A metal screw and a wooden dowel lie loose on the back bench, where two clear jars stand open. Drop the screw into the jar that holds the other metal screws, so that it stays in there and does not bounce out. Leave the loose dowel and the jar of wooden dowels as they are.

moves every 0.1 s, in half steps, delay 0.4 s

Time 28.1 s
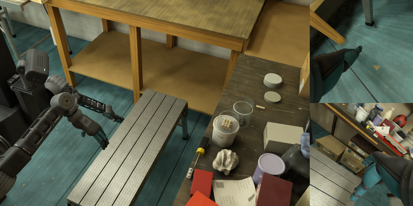C544 R440748446499600501592501461096t515488623i521606624m504606625r487607622e373716377 L427938627482597481433474430029t555396575i527359600m504347602r482355598e363819594

B560494524
B554493522
B545494518
B533495513
B519496508
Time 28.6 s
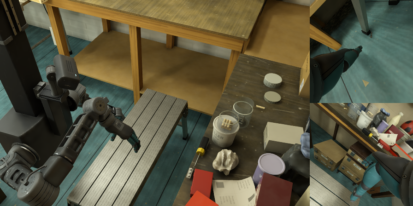C544 R474747441499600500595501470096t515488623i521606624m504606625r487607622e413716366 L446938620484597480440474425029t555396575i527359600m504347602r482355598e383819582

hold
hold
hold
hold
hold
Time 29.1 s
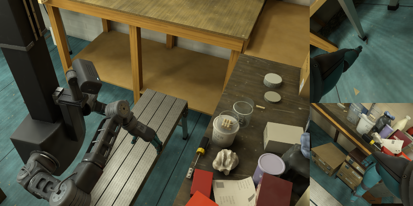C544 R490747439499600500597501474096t515488623i521606624m504606625r487607622e431716361 L455938616485597479443474422029t555396575i527359600m504347602r482355598e393819576

hold
hold
hold
hold
hold
